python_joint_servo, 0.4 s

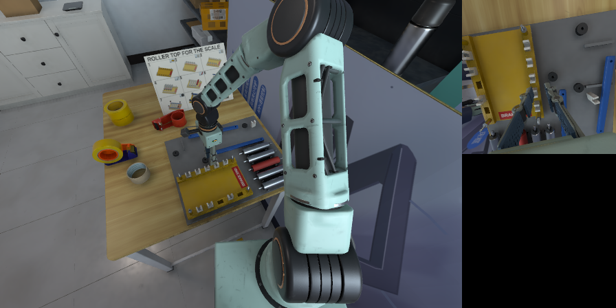R joints 4 44 33 108 -34 38 -66, 462 190 85, -2 4 -100, 90 44 0, 29. Torso joints 328. Camera -6 131 735, 59 -3 -80, -6 -100 0
arm.servo_j([0.065, 0.773, 0.582, 1.888, -0.599, 0.661, -1.158])
arm.gripper.move(0.029)
torso.move(0.328)

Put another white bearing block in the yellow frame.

arm.servo_j([0.046, 0.981, 0.584, 1.438, -0.610, 0.901, -1.383])
